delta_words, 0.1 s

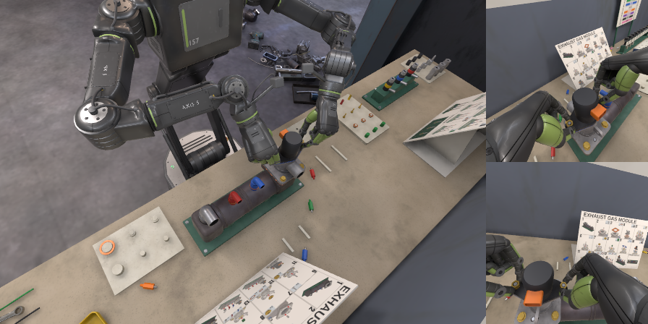R 126 607 397, 42 90 12, 28 0 -96, 2, tips 15 36 124, 16 60 126, 6 44 66, -10 41 59, -21 41 53. L 211 608 456, -42 90 -11, -28 -1 96, 2, tips 16 -36 124, 16 -60 125, 6 -44 66, -10 -41 59, -22 -40 53. Base. Camera 821, 5 85 53, 100 -6 0

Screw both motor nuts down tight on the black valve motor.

R away 1 cw 10 close 2t500501499i500499499m500500501r500500500l501499501 L right 1 down 1 near 1 cw 10 close 2t500500500i500501500m500500500r500500500l500500499 B500500500
